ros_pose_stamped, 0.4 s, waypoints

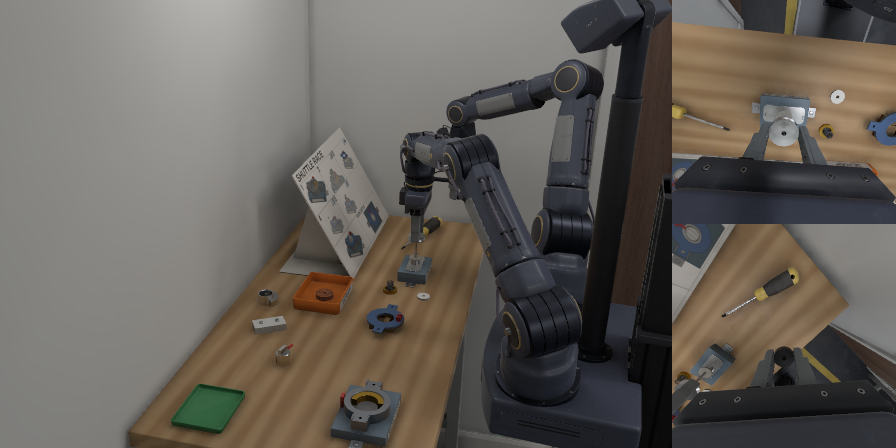R 346 -455 999, 0 0 -100, -61 -80 0, 26. L 403 -246 963, 0 0 -100, -8 100 0, 41. Base. Camera -4 1431 1737, 32 -86 -40, -94 -34 0
right_pose: {position: {x: 0.3459, y: -0.4554, z: 0.9991}, orientation: {x: 0.948, y: -0.319, z: -0.002, w: 0.000}}
right_gripper: {position: 0.0265}
left_pose: {position: {x: 0.4029, y: -0.2456, z: 0.9626}, orientation: {x: -0.038, y: 0.999, z: 0.001, w: 0.000}}
left_gripper: {position: 0.0408}
base: {forward: 0.0000, left: 0.0000, turn_left: 0.000}

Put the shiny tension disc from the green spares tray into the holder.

right_pose: {position: {x: 0.3459, y: -0.4554, z: 0.9990}, orientation: {x: 0.948, y: -0.319, z: -0.002, w: 0.000}}
right_gripper: {position: 0.0170}
left_pose: {position: {x: 0.4030, y: -0.2446, z: 0.9568}, orientation: {x: -0.038, y: 0.999, z: 0.000, w: 0.000}}
left_gripper: {position: 0.0318}
